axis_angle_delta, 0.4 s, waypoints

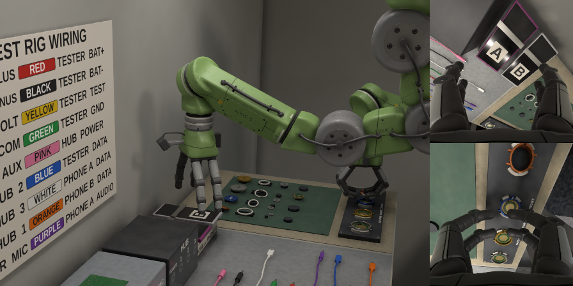R 265 -90 840, -1 0 -100, -85 -53 1, 18, tips 18 -17 130, 18 17 130, -18 17 130, -18 -17 129. L 433 357 932, 1 0 -100, 88 -48 1, 126, tips 18 74 147, 18 -74 147, -18 -74 147, -18 74 147. Base. Camera -363 1279 1412, 61 -74 -29, -77 -64 2

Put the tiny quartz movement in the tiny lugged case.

right position: 12.2 5.1 0.0; rotation: 0.59 -0.81 0.04 0.3; gripper: 1.9; thumb: 0.0 -0.1 0.1; index: 0.0 0.1 0.1; middle: 0.0 0.1 0.1; ring: 0.0 -0.1 0.1
left position: 0.0 0.0 0.0; rotation: -0.04 -1.00 -0.01 0.1
